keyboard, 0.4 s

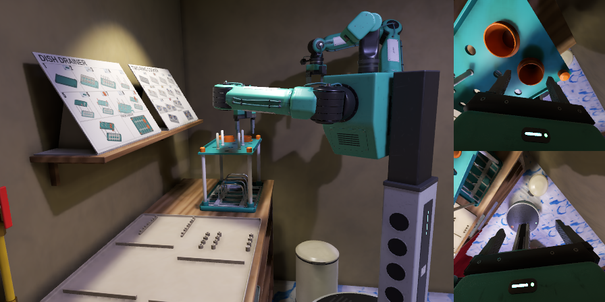R 444 22 1631, 0 100 0, 75 0 66, 110. L 87 227 1663, 0 100 -1, 88 1 48, 78. Base. Camera 546, -1 19 98, 100 4 0

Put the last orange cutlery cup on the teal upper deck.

L> d51 r37 s9
